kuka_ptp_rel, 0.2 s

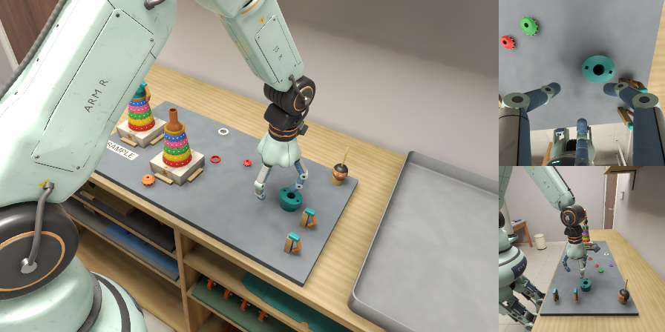R joints 16 30 108 4 36 108, 445 -133 101, 0 0 -100, -61 -80 0, 74, tips 0 -45 147, 39 23 146, -39 23 146. Torso joints 286. Base. Camera -107 -354 678, 66 35 -67, 52 -85 7

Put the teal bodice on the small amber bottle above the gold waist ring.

PTP_REL {A1 2.01, A2 4.15, A3 -5.92, A4 0.77, A5 2.31, A6 4.18}
GRIP(73.9)
